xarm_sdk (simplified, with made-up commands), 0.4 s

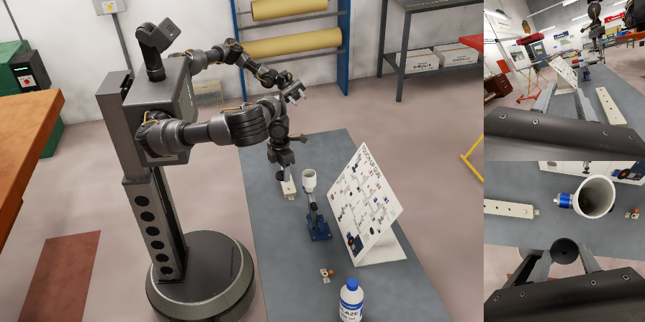R 471 -208 973, 0 1 -100, 47 -88 0, 51. L 570 308 968, 27 -96 1, -85 -24 -47, 41. Base. Camera 482 -1408 1967, -10 79 -61, 99 3 -12
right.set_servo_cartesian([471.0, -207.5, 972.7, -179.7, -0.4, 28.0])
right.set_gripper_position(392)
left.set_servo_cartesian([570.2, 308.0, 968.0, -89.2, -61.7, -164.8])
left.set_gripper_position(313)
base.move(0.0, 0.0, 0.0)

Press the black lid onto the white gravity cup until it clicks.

right.set_servo_cartesian([537.0, -218.8, 1027.9, -179.8, -0.4, 28.0])
right.set_gripper_position(322)
left.set_servo_cartesian([570.3, 308.0, 967.9, -89.2, -61.7, -164.8])
base.move(-0.1, 0.0, 0.0)
